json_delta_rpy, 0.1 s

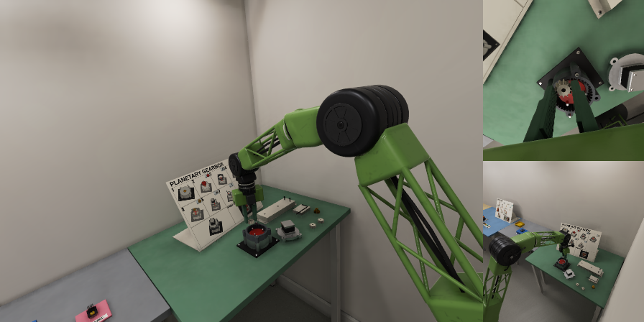R 853 -129 82, 0 0 -100, -44 -90 0, 25. Camera 248 405 548, 73 -63 -26, -67 -73 -11

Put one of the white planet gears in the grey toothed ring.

{"arm": {"position": {"x": -2.5, "y": 1.0, "z": -1.8}, "rotation": {"roll": 0.0, "pitch": 0.0, "yaw": 0.5}, "grip": 0.00}}
